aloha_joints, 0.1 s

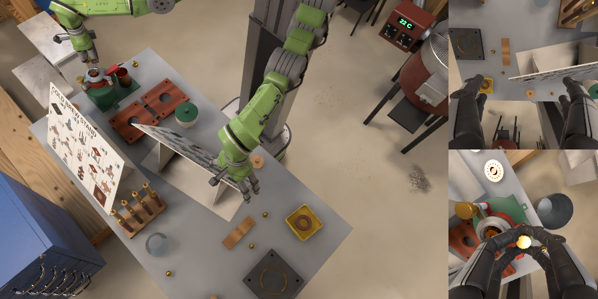R joints 29 10 46 44 137 123 -133, 516 -439 179, 0 0 -100, -48 -88 0, 0, tips 19 -2 145, 18 6 147, -18 4 145, -18 -4 145. L joints 18 -9 86 36 120 148 -168, 503 331 313, 0 0 -100, 0 -100 0, 126, tips 18 74 147, 18 -74 147, -18 -74 147, -18 74 147. Torso joints 824. Base. Camera 764 528 1188, -32 -29 -90, -71 70 3
[0.308, -0.156, 1.496, 0.630, 2.086, 2.589, -2.935, 1.00, 0.018, 0.074, 0.147, 0.018, -0.074, 0.147, -0.018, -0.074, 0.147, -0.018, 0.074, 0.147, 0.507, 0.172, 0.796, 0.765, 2.399, 2.142, -2.319, 0.00, 0.019, -0.002, 0.145, 0.018, 0.006, 0.147, -0.018, 0.004, 0.145, -0.018, -0.004, 0.145, 0.824, 0.000, 0.000, 0.000]

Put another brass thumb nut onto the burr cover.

[0.309, -0.157, 1.498, 0.630, 2.085, 2.590, -2.936, 1.00, 0.018, 0.074, 0.147, 0.018, -0.074, 0.147, -0.018, -0.074, 0.147, -0.018, 0.074, 0.147, 0.506, 0.192, 0.730, 0.831, 2.377, 2.176, -1.806, 0.00, 0.018, 0.033, 0.117, 0.018, -0.045, 0.098, -0.018, -0.041, 0.102, -0.018, 0.041, 0.102, 0.824, 0.000, 0.000, 0.000]
